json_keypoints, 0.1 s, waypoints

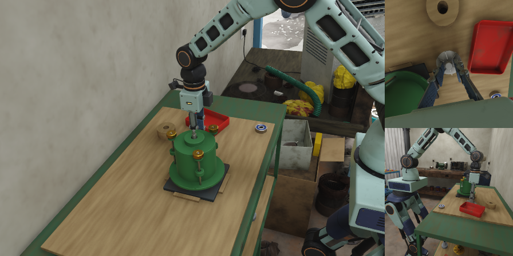R 551 -56 47, 0 0 -100, 0 -100 0, 31. Base. Camera 203 735 683, 35 -75 -57, -92 -37 -7
{"arm": {"points": [551.4, -56.5, 167.1, 550.8, -31.0, 47.1, 551.0, -81.6, 47.1]}, "base": [0.0, 0.0, 0.000]}

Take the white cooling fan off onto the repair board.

{"arm": {"points": [550.8, -56.4, 169.1, 550.9, -24.5, 49.1, 550.9, -88.1, 49.1]}, "base": [0.3, -0.2, 0.000]}
